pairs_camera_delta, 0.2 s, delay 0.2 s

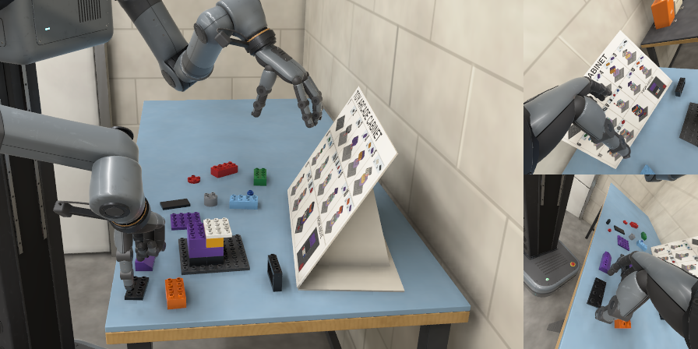R -213 159 1063, -2 92 39, 17 -38 91, 47, tips 17 3 123, 27 90 124, 6 44 75, -13 40 67. L 44 -118 1228, -2 92 39, -92 -18 36, 96, tips 17 13 122, 29 -106 123, 6 -107 125, -18 -107 121. Base. Camera 617, 2 -92 -39

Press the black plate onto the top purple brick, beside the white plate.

R: position x=+1 y=-1 z=+3 rotation rx=+0.0 ry=-0.4 rz=-0.2 grip=-1 thumb thumb_x=+0 thumb_y=+0 thumb_z=+0 index index_x=+0 index_y=+0 index_z=+0 middle middle_x=+0 middle_y=+0 middle_z=+0 ring ring_x=+0 ring_y=+0 ring_z=+0 | L: position x=+0 y=+0 z=+0 | base forward=+0 left=+0 turn_left=+0.0
